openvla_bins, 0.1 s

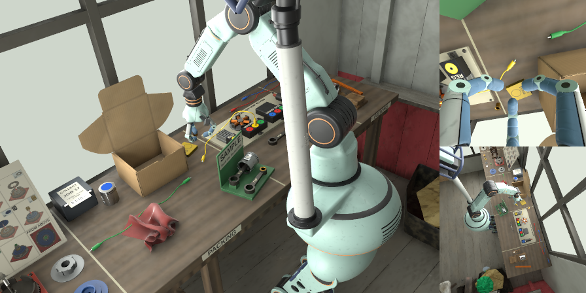R -80 -37 1505, 7 79 61, -100 6 4, 33, tips 0 -25 133, 22 12 133, -21 12 132. Base. Camera 947, -11 -81 -58

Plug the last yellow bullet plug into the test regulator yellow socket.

129 136 136 127 123 123 59 128 128 128 128 128 128 128 128 128 128 128 128
